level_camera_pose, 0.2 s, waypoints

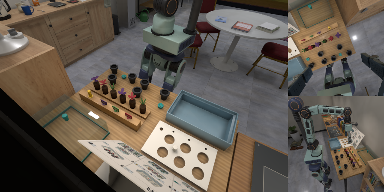R -192 169 676, 0 100 0, -76 0 65, 138. Camera 644, 2 73 69, 100 -3 0
R452542419500600500424500565138

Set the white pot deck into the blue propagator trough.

R454544417500600500424500565098
